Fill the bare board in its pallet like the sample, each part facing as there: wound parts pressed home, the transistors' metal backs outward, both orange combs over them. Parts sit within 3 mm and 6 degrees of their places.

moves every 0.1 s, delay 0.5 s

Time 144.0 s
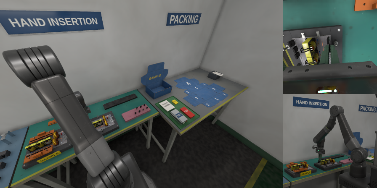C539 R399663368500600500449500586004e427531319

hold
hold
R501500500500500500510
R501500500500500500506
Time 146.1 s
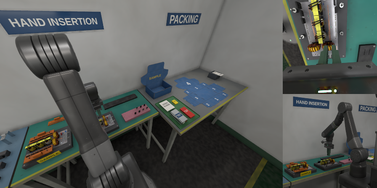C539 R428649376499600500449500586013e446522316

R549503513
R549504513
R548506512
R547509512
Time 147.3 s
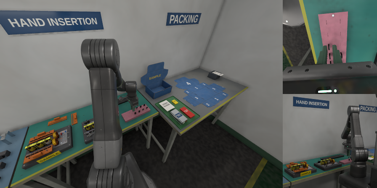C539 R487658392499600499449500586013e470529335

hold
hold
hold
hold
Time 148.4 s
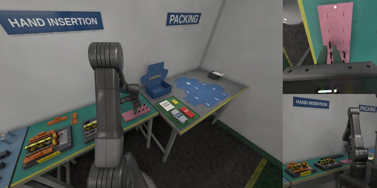C539 R488662392500600500449500586013e471531338

R500508499
R500506499
R500503499
R500501499
hold
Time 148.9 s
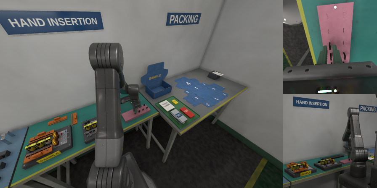C539 R488665392500600500449500586013e471532340

R499500499500500500487
hold
hold
hold
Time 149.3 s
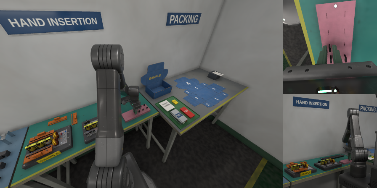C539 R489667393500600500449500586013e471533341

hold
R500499499
R500498499
R500493499
R498486498
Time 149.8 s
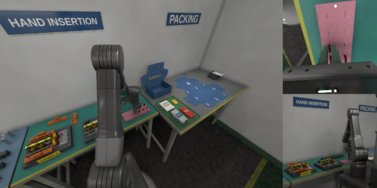C539 R488667393500600500449500586004e471533342

R491479497
R481475494
R467476490
R455479487
R449483486
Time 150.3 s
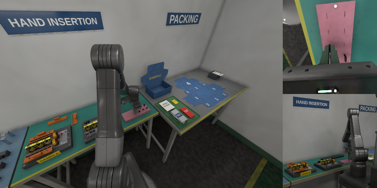C539 R488665392500600500449500586004e471532339

R448487485
R448489485
R448491485
R447492485
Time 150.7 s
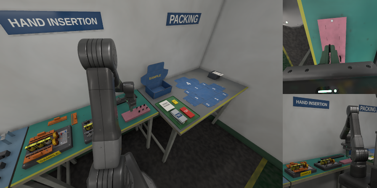C539 R475655389500600500449500586004e465526330

R447492485
R447493486
R447495486
R447499485
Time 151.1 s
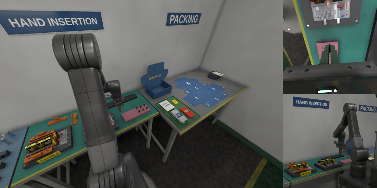C539 R452650383500600500449500586004e455522322

R448503485
R451510487
R456517488
R469523491
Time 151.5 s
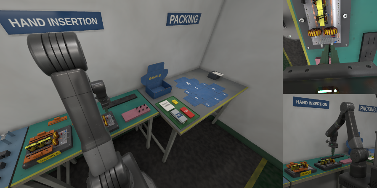C539 R429647378500600500449500586004e447522316

R482524495
R493520498
R499513499
R501505499
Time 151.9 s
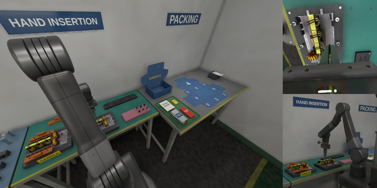C539 R408652372500600500449500586004e436525316

hold
hold
hold
R501500500
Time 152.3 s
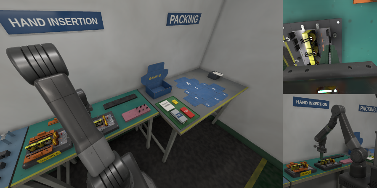C539 R403660371500600500449500586004e430529319

R502500500
hold
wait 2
R500502500
R500505499
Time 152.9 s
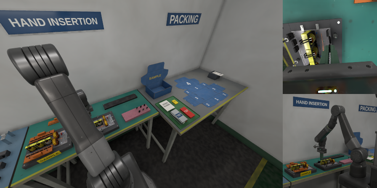C539 R403661371500600500449500586004e429529320

R501505499
R501503499
R501503500
R500503499
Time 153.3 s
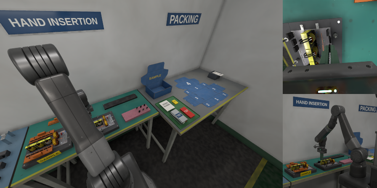C539 R403661371500600500449500586004e429530320

R500503499
R501502499
hold
R501500500
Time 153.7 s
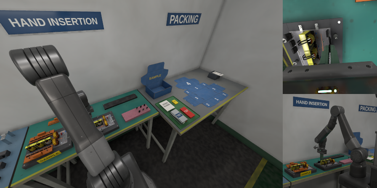C539 R403663371500600500449500586004e428531321

hold
hold
R500499499501500500510
R500499499501500500506
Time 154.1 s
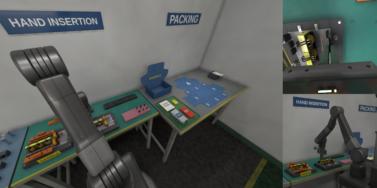C539 R403664371500600500449500586004e428531322

R501499499500500500500
hold
hold
hold
hold
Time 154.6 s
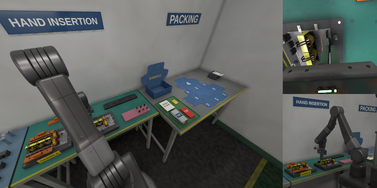C539 R403664371500600500449500586005e428531322

R500494500
R502487500
R509481503
R518478507500500500504
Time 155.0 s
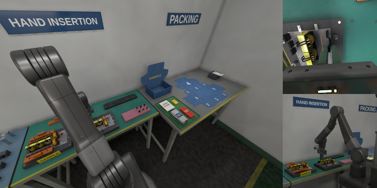C539 R403664371500600500449500586009e428531322

R530480512
R541484516
R546488519
R548492519
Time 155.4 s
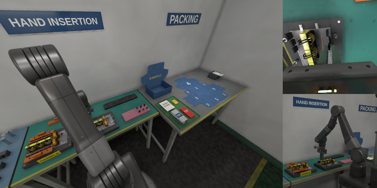C539 R405660372500600500449500586009e431529320

R548495519
R548496519
R547497519
R547498519
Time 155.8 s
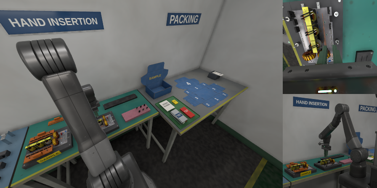C539 R420653378500600500449500586013e441525320

R547499519
R548499518
R547499519
R547500519
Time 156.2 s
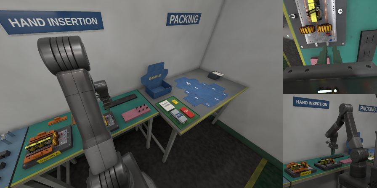C539 R441651387499600500449500586013e450525324

R547502519
R547504518
R544509517
R541513516
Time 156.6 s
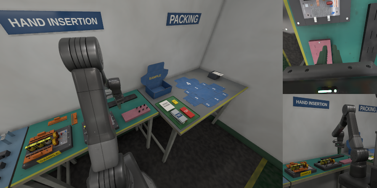C539 R462651395499600500449500586013e459526330

R531517512
R519519507
R508516503
R502510500
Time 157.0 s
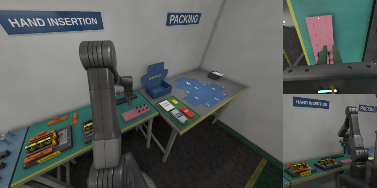C539 R482653403499600500449500586013e468530338

R500505499
R500501499
hold
hold
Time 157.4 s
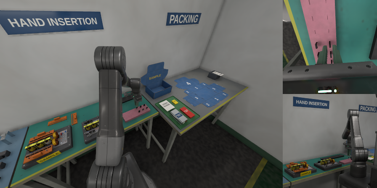C539 R491661407500600500449500586013e473536345

hold
hold
R499499498
hold
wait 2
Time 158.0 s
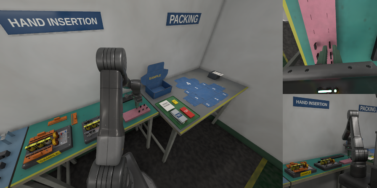C539 R492662407500600500449500586013e473537346

R499503499
R499507499
R500509499
R500508498
R500506498
R499503499
hold
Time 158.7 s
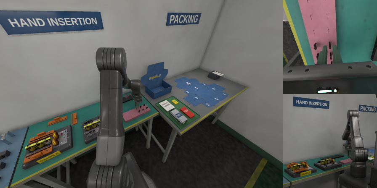C539 R491664407500600500449500586013e473538347

R500500499
R500500499500500500487
hold
hold
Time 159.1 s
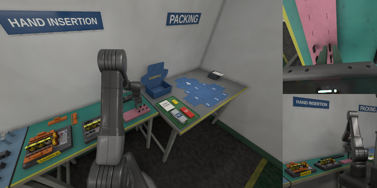C539 R491667407500600500449500586013e473539348

hold
hold
hold
R500498499
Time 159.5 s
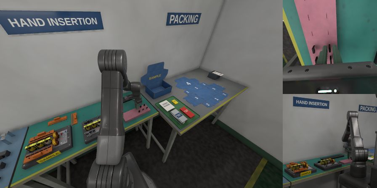C539 R491667407500600500449500586013e473539349

R500493499
R499486498
R494479494
R486476488
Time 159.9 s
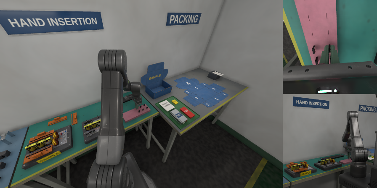C539 R491667407500600500449500586004e473539349

R476476480
R467478473
R463482469
R462485468
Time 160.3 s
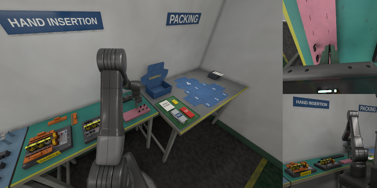C539 R490662406500600500449500586004e472536345

R461488468
R460489467
R461490467
R461491467
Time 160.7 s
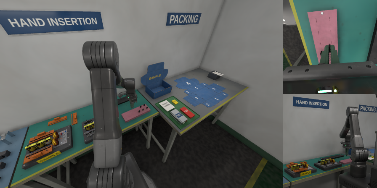C539 R478653396500600500449500586004e466528333

R461492468
R460493468
R460495468
R461497467
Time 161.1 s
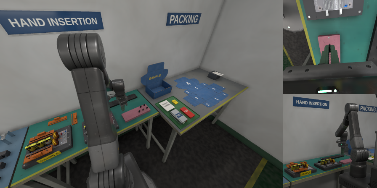C539 R461648383500600500449500586004e459521320

R461501467
R461506468
R464514471
R470522475
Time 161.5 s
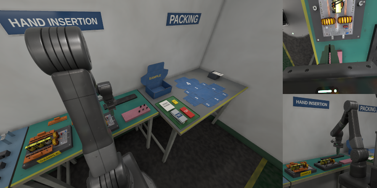C539 R443646369500600500449500586004e454518309

R480526484
R489526492
R496520496
R499513498
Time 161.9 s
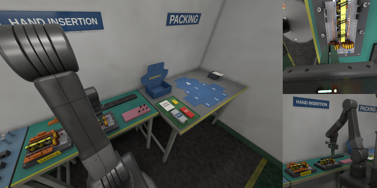C539 R427648356500600500449500586004e448517303

hold
R501501500
hold
hold
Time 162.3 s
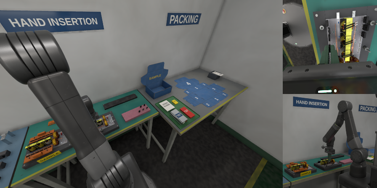C539 R421659351500600500449500586004e440521308

hold
hold
hold
R501500500
hold
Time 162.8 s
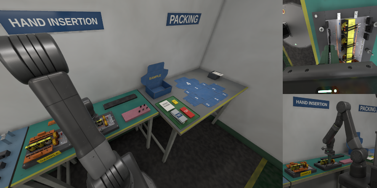C539 R421661351500600500449500586004e439521309

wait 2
R500502500
R500505500
R500505500
R501504499
R501503499
R500503499
R500503500
R501503500
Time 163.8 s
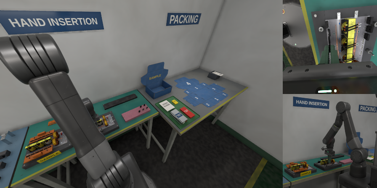C539 R421662351500600500449500586004e437522311

hold
R500500499
hold
hold
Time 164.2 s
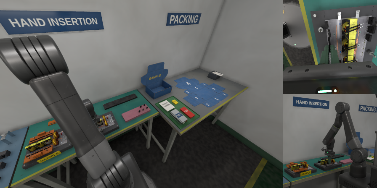C539 R421664351500600500449500586004e436523312

R501500500500500500510
R501500500500500500506
hold
R500499499
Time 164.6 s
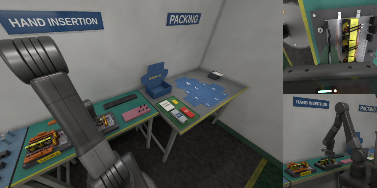C539 R421664351500600500449500586004e436523312

R500498499
R501493499
R502487501
R508480504
R515475509500500500504
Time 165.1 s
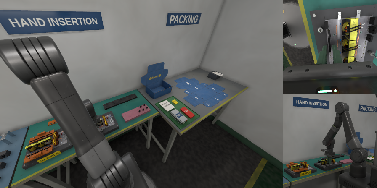C539 R421665351500600500449500586012e436523312

R528476516
R539481523
R545487527
R546492529
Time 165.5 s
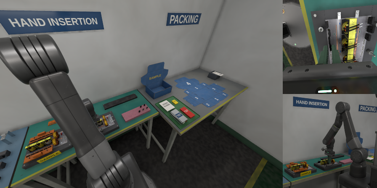C539 R421661352500600500449500586009e440521309

R547496529
R547498529
R547499528
R547500528
